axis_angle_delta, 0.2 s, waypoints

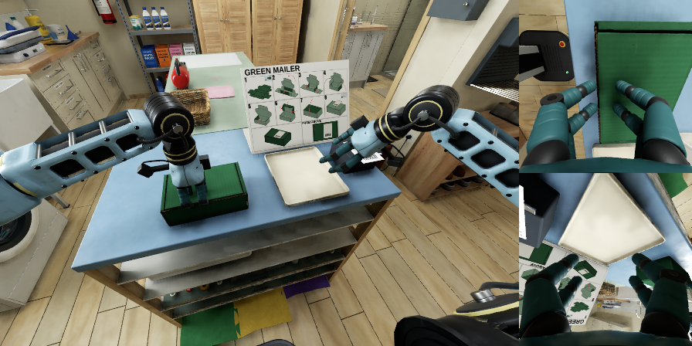R 483 -329 1016, 51 30 -80, -63 77 -11, 71, tips 18 -44 131, 19 44 131, -19 44 131, -19 -44 131. L 474 50 967, 4 1 -100, 100 1 4, 24, tips 19 21 130, 19 -20 130, -19 -20 130, -19 19 130. Base. Camera 132 -23 1350, 70 -18 -69, -25 -97 0

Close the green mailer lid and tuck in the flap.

right position: -0.8 -2.8 -1.0; rotation: -0.75 -0.61 0.25 14.0; gripper: 7.1; index: 0.0 0.0 0.0; middle: 0.0 0.0 0.0; ring: 0.0 0.0 0.0
left position: 0.0 0.0 -0.9; rotation: 0.04 1.00 0.00 2.1; gripper: 3.3; thumb: 0.0 0.5 0.1; index: 0.0 -0.4 0.2; middle: 0.0 -0.4 0.1; ring: 0.0 0.6 0.2
base: 0.0 0.0 0.0
